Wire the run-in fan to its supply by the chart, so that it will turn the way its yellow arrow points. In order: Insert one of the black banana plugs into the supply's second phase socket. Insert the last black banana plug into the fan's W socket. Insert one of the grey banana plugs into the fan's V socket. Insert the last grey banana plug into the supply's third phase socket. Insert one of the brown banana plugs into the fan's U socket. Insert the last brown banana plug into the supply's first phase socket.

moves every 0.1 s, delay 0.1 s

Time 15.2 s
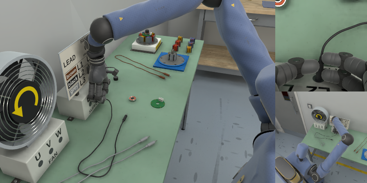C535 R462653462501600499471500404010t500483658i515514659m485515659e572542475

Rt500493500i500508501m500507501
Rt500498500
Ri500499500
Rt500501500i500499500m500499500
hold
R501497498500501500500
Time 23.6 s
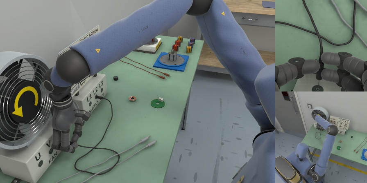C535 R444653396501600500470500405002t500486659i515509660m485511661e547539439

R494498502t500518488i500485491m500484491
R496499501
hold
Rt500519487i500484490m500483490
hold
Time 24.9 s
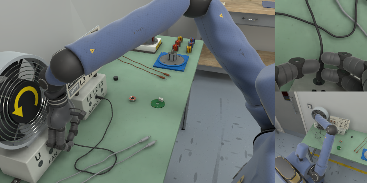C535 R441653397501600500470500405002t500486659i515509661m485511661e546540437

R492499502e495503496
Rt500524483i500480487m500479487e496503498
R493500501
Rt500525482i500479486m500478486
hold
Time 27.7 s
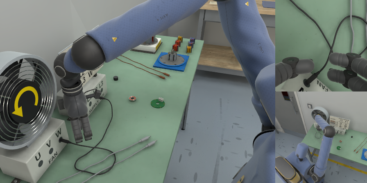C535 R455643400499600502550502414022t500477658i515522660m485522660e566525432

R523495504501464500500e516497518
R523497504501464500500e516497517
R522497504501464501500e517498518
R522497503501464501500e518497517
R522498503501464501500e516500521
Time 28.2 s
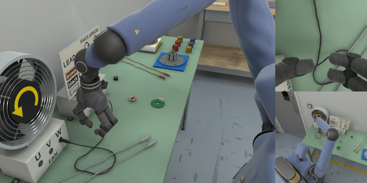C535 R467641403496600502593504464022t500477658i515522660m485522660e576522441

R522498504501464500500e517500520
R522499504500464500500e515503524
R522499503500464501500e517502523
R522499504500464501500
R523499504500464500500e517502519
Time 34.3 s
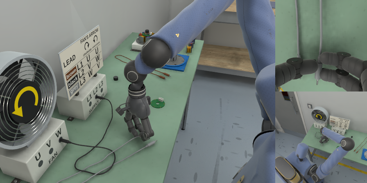C535 R503656411505599491454510588002t500484658i515507660m485509660e595530472

R485472489501534500500t500522484i500482487m500480486e500497497
R484475487501536500500e497499498
R484478487500537500500e494501498
R484481488501537500500
R484483488501537500500
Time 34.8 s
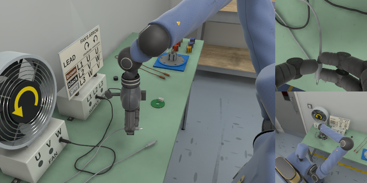C535 R495643406499600492518508598002t500484658i515507660m485509660e593529469

R484487487501537500500
R484490488500537499500
R484492487500537499500e483502493
R484493487501537500500
R484494487501537500500
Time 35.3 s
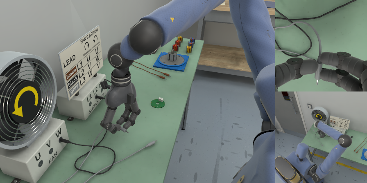C535 R486638399495600495576506564002t500484658i515507660m485509660e584530465

R484496488500537499500
R484498488500537499500
R484499488501537499500e477505488
R483499487501537499500e477505487
R484500487500537499500e476507489
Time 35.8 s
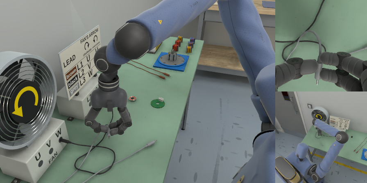C535 R477637394495600500600505501002t500484658i515507660m485509660e572532460

R484501488500537499500e475509491
R483501488500537499500e475510491
R483502488500537499500e475511491
R484504488499537500500e475512493
R484504487499537500500e481506488
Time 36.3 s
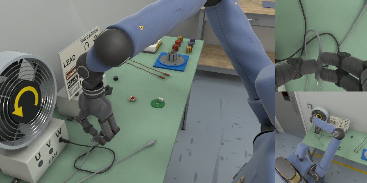C535 R468639388498600501578503437002t500484658i515507660m485509660e559538455

R484506488499537499500e484503483
R484507487499536500500e481508487
R483510488499536500500e481509489
R483512489499537500500e482508489
R484513488499536500500e480512493
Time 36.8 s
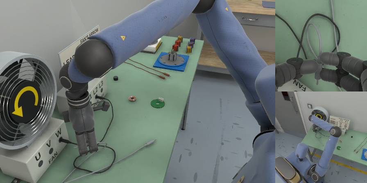C535 R459644382500600501521501402002t500484658i515507660m485509660e550540447

R486514489499534500500
R486513491499529500500e481516498
R488512493499524501500e490505492
R488511496500515501500e493503492
R490510499500507501500e491506497
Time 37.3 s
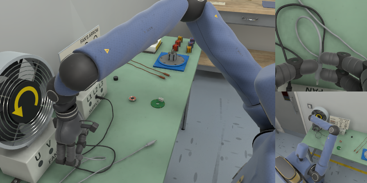C535 R452651378500600500473500404002t500484658i515507660m485509660e542545443

R493507501
hold
hold
hold
R490500502500500499500
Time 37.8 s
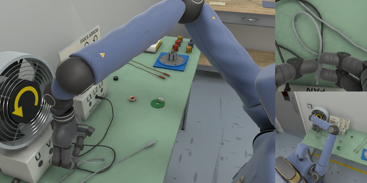C535 R450653378499600500471500404002t500484658i515507660m485509660e541546444

R480500506
R477501508
R481500506500500499500
R486499505
R490499502
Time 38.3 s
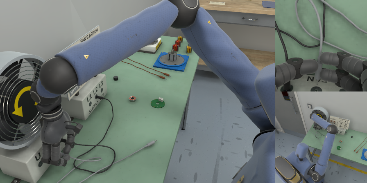C535 R440653382502600499471500404002t500484658i515507660m485509660e536549439

R493499501
R493499502
hold
hold
hold
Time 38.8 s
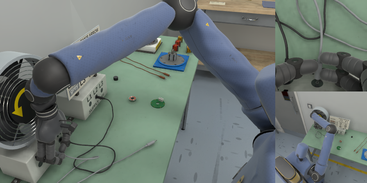C535 R437653383501600499471500404002t500484658i515507660m485509660e535550437

R499499499
R497499500
R495499501
R494499501
R493499501
R493499502
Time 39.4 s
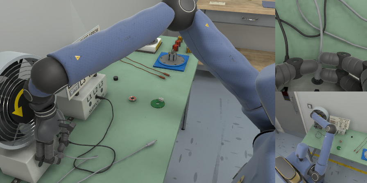C535 R436653383502600499471500404002t500484658i515507660m485509660e534550436

R494499501
R494499501
hold
hold
R497500500t500512493i500490494m500490494
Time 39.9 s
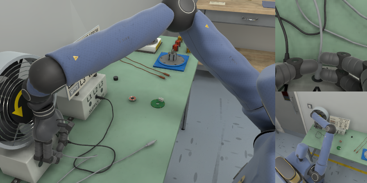C535 R435653383502600499471500404002t500484658i515507660m485509660e533551436

R499499499t500500501i500499500m500499500
R500499499t500498500i500501500m500501500
R500500499t500497500i500503500m500503500e501499497
Rt500496500i500504500m500504500e500499497
Rt500493500i500512500m500510500
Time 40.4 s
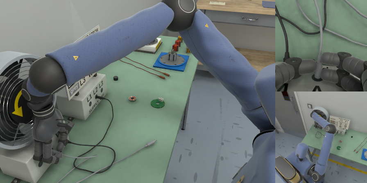C535 R435653384501600500471500404008t500480658i515510660m485511660e534550435

Rt500492500i500512500m500513500
Rt500497500
Rt500501500m500504500
Rt500503500
Rm500499500
Rm500499500
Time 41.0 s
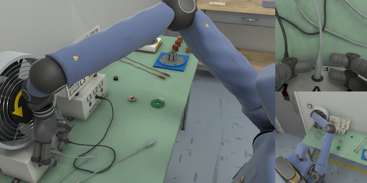C535 R435653383501600500471500404022t500477658i515521660m485522660e534550435

Rt500501501m500499500
R501500500
hold
hold
Rt500499500
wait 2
R505488499500497500500t500498501
R510478500500492500500
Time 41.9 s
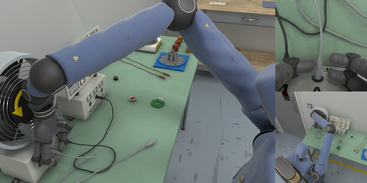C535 R436652384502600500472500404022t500478659i515521660m485522660e535549435

R517478502500481501500t500499500
R523486505500470501500
R525490507500465500500e525480505
R526491506500464500500e526479502
R526491505500464500500
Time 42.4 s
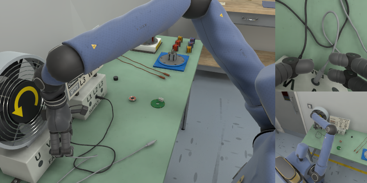C535 R447645386501600500524500403022t500477659i515522660m485522660e548538437

R526492506500464500500
R525494507500464500500
R525495506501464500500
R526496506501464500500e526484500
R526497506500464499500e527484500
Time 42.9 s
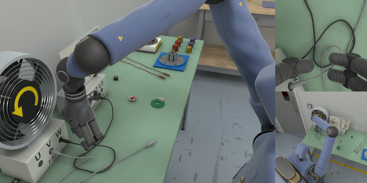C535 R460642391500600501579501439022t500477659i515522660m485522660e563529439

R526497506500464499500
R525498506500464500500
R525498506500464500500
R525498507500464500500
R526499506500464500500e523493507
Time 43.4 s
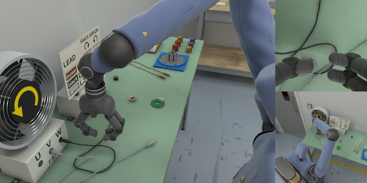C535 R474641395500600500600500502022t500477659i515522660m485522660e578521440

R526499505500464500500e520496512
R525500506501464500500e516500518
R525500506501464500500e515501519
R525501506500464499500e514503522
R525500506500464499500e515503521
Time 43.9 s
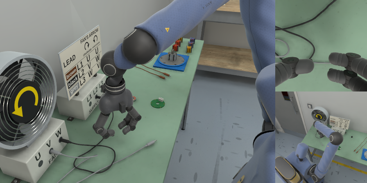C535 R488642399499600500577501564022t500477659i515522660m485522660e588520449

R525501506501464500500e517502516
R526502506501464500500e515504520
R526504506501464499500e515504518
R525505507500464499500e513506521
R525506506500464499500e512508522
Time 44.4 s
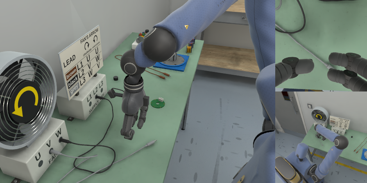C535 R501644403499600500521500598022t500477659i515522660m485522660e597522460

R525508506500464499500
R524509505501465500500
R523508504501467500500e510509520
R520508504501471500500e506511523
R516508505500476499500e507507515
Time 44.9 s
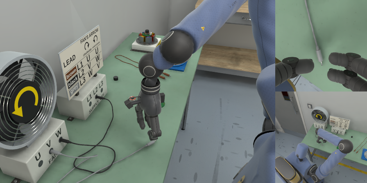C535 R514649406499600500460500592022t500477659i515522660m485522660e604526469

R512505502500482499500
R509502500500488499500
R505501500501494500500
hold
R500499499500500500500
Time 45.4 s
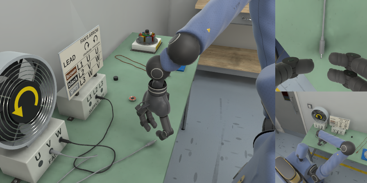C535 R518650408500600500443500582022t500477659i515522660m485522660e606526471

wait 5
R500499498
hold
hold
R500499499
R496505497
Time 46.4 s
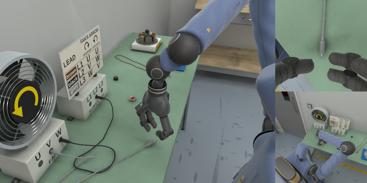C535 R518650407500600500443500582022t500477659i515522660m485522660e606526471

R489516492
R486523489
R487524490e472505496
R492520493
R497516496
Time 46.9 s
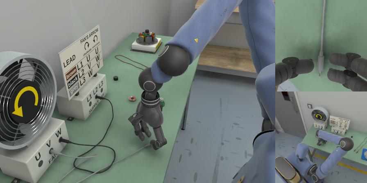C535 R512661404500600500443500582022t500477659i515522660m485522660e593528469

R500510498
R500504499
hold
hold
Rt500504500i500496500m500496500
Rt500505500i500495500m500495500
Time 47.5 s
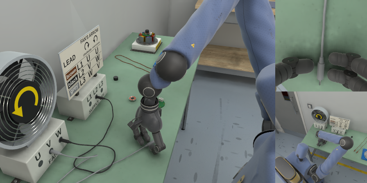C535 R512664404500600500443500582021t500478659i515521660m485521660e591530470

Rt500505500i500495500m500495500
Rt500504500i500495500m500495500
Rt500503500i500495500m500495500
Rt500503500i500495500m500495500
Rt500504500i500495500m500495500
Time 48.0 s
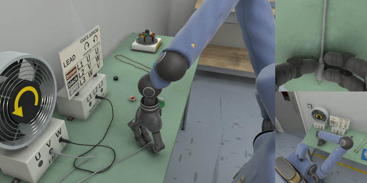C535 R512664404500600500443500582007t500484659i515513660m485513660e591530470

Rt500499500i500495500m500500499
Rt500504497i500496498m500496498
Rt500504497
hold
hold
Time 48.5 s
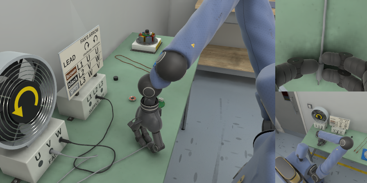C535 R512664404500600500443500582004t500484659i515510660m485512660e591530470

R500486499500501500500
R500474501500504500500
R497469508500516500500e519494499
R494471514500527499500
R492472518500534499500
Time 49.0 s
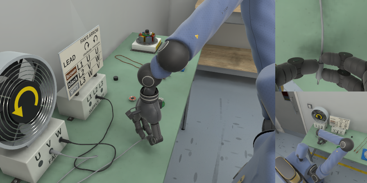C535 R510652407500600500462500592003t500485658i515510660m485511660e598527470

R492475520500537500500t500505498i500497499m500496499
R492478520500537500500e510501505
R492481519501537500500t500506497i500496498m500495498
R492484519501537499500t500506497i500495497m500494497
R491487520500537500500
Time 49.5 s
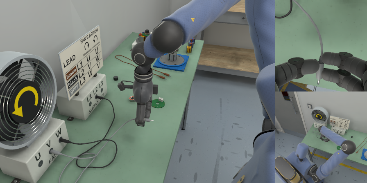C535 R506641418500600499529500596003t500485659i515510660m485511660e603528473

R491490520500537500500t500507496i500494497m500493497e500505508
R492492520501537500500e499504506
R492493519501537500500t500508495i500493496m500492496e497505506
R492495519501537500500e497507509
R492496520500537500500t500509495e496508509
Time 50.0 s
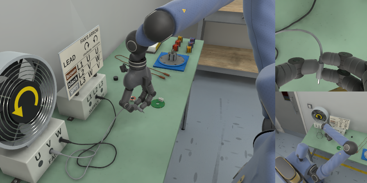C535 R501638430500600500584500555003t500485659i515510660m485511660e603531478

R492497520500537500500e495508510
R492498520500538500500t500510494i500492496m500491495e495509510
R492499519500537500500e494509510
R492500519501537500500t500511493i500491495m500490494e494510510
R491500519501537500500e493510510
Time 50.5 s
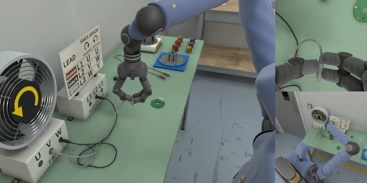C535 R496637441500600499599500489003t500486659i515510660m485511660e600536484

R491501519500537500500e493510510
R492502520500537500500t500512492i500490494m500489493e495508508
R492504520500537500500e498501500
R492504520501537500500t500513492m500488493e498500499
R492504519501537500500e494506506
